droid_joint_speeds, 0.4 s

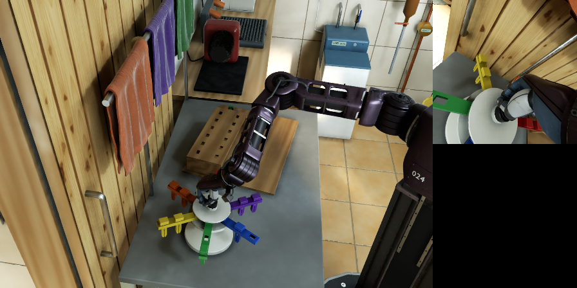R joints 96 64 -116 94 53 -78 108, 504 -425 156, 1 0 -100, 37 -93 0, 0, tips 21 42 98, 18 47 104, 6 48 102, -8 36 47, -18 35 43. Torso joints 749. Base. Camera 1052 213 1093, -51 -57 -65, -75 66 2

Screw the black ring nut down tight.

[-0.01, -0.01, 0.00, -0.02, 0.00, 0.01, -0.01, 1.00, 0.000, 0.008, -0.004, -0.001, -0.010, -0.001, 0.000, -0.008, 0.001, 0.000, 0.000, 0.000, 0.000, 0.000, 0.000, 0.000, 0.000, 0.000, 0.000]
